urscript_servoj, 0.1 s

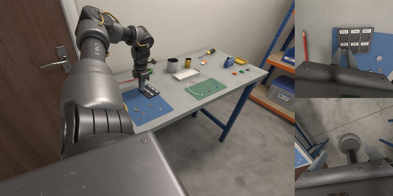R joints 151 -12 -132 92 -27 57 -155, 455 45 294, 0 0 -100, 0 -100 0, 110. L joints -27 105 -3 76 -63 20 84, 339 737 26, 1 0 -100, 0 -100 0, 19. Torso joints 682. Camera 84 78 545, 31 70 -65, 92 -40 0
servoj([2.6282, -0.2111, -2.2984, 1.6022, -0.4660, 0.9917, -2.7051]) # right
rq_move(0) # right
servoj([-0.4632, 1.8270, -0.0499, 1.3345, -1.0999, 0.3435, 1.4739]) # left
rq_move(211) # left
set_torso([0.682])

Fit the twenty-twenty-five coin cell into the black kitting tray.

servoj([2.6279, -0.2116, -2.2984, 1.6012, -0.4660, 0.9924, -2.7051]) # right
servoj([-0.4620, 1.8267, -0.0509, 1.3346, -1.0994, 0.3436, 1.4736]) # left
rq_move(219) # left
